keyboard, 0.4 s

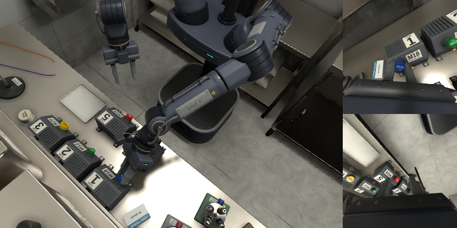R -104 675 517, 12 93 -34, 94 0 34, 50. L -90 765 195, -45 71 -54, -41 38 83, 26. Camera 840, 7 87 49, 100 -8 0

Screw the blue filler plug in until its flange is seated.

L> z15
